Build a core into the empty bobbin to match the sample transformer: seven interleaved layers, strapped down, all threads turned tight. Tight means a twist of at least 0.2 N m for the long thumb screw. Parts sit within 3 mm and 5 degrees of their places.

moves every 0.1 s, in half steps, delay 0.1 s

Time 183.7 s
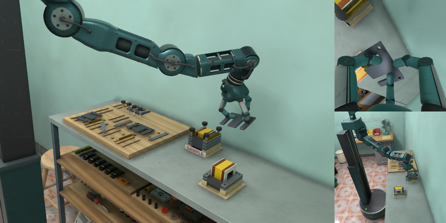C521 R572610529537592510586471458033t500471637i514508636m474515637e501554507

R504458402515572522500i483492488m522483482
R499458407515574522500i483492488m522483482
R497456410512574522500i483492489m522483482
R495454414511574524500i483492489m522483482
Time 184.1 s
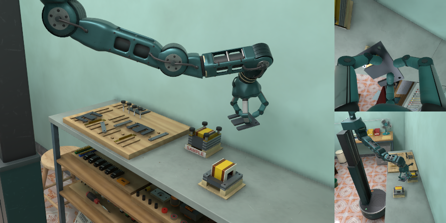C521 R573602507525597505554490416033t500471637i514508636m474515637e502550493

R496452419511574524500i483492489m522483482
R494454424508574524500i483492488m522483481
R496454431505570524500i483492488m522483481
R495458441504560520500i483492489m522483482
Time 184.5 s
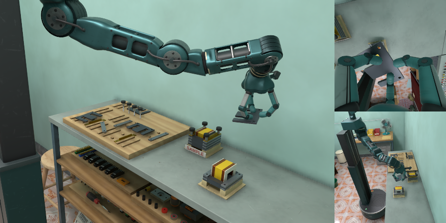C521 R572592490510600502503502400033t500471637i514508637m474515637e503545482

R496468458501544514500i484492489m522483482
R496480475500528508500i484492489m522483482
R498488490500514506500i484492489m522483482
Ri484492489m522483482
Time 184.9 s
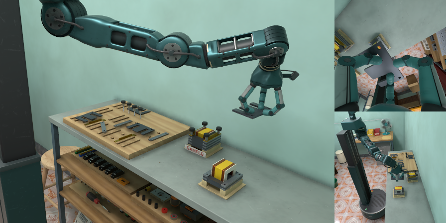C521 R571586480499600503468502405033t500471637i514508637m474515637e503540477

R499498501500500500500t500520484i484492489m522483482
Ri484492489m522483482
Ri484493489m522483482
Ri484493489m522483482
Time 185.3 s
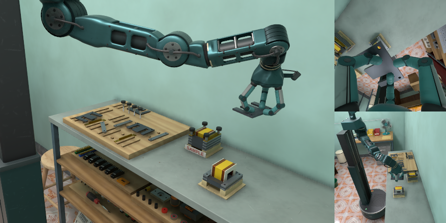C521 R571585480498600503466502406033t500471637i514508637m474515637e503539477

Ri484493489m522483482
Ri484493490m522483482
R497496500i484493490m522483482
Ri484493490m522483482
Ri484493490m522483482
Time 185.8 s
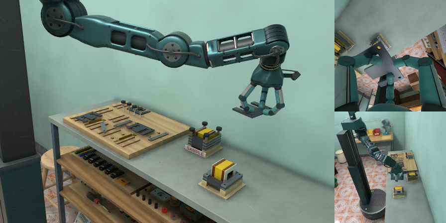C521 R571585480498600503467502406033t500471637i514508637m474515637e503539477

Ri484493490m522483482
Ri484493490m522483482
R500500500i484493490m522483482
R500506500i484493490m522483482e500506500
R497514500i485493490m522483482e500518500
R497524500i485493490m522483482e500528500
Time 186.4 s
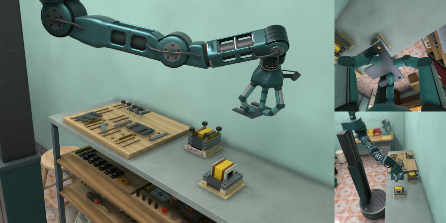C521 R571586479498600503466502406033t500471637i514508637m474515637e503540477

R500532500i485493490m522483482e500534500
R500542500i485493490m522483482e500542500
R499548501i485493490m522483481e500548500
R499556501i485493490m522483481e499550501
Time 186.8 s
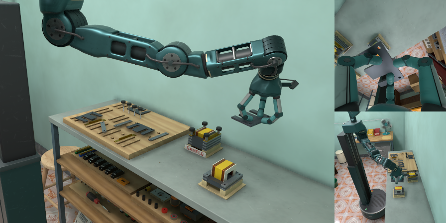C521 R571594479498600503466502406033t500471637i514508637m474515637e503548477

R499552501i485493490m522483481e500548500
R497544500i485493490m522483481e500544500
R499536499i485494490m522483481e500538500
R499540499i485494490m522482481e500540500
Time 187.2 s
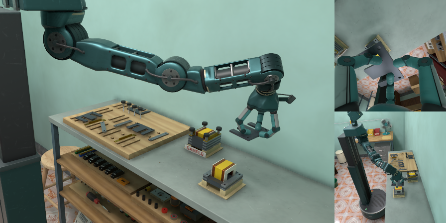C521 R571605480498600503466502406033t500471637i514508637m474515637e503558477

R500540500i485494490m522482481e500542500
R499540501i485494491m522482482e500544500
R499540501i485494491m522482482e500542500
R499540501i485494491m522482482e500540500
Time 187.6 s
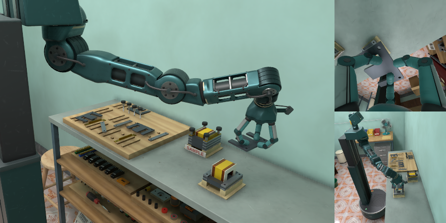C521 R571614479498600503466502406033t500471637i514508637m474515637e503567477

R500540500i485494491m522482482e500540500
R499542499i485494491m522482481e500544500
R497542500i485494491m522482481e500544500
R497538500i485494491m522482481e500540500
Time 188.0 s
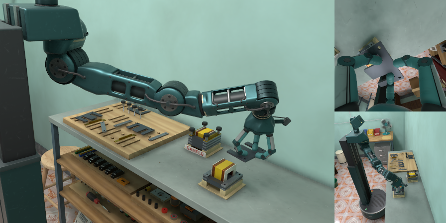C521 R571624480498600503466502406033t500471637i514508637m474515637e503577477

R500534500i486494491m522482481e500536500
R500538500i486494491m522482481e500540500
R499542501i486494491m522482481e500544500
R499542501i486494491m522482481e500544500
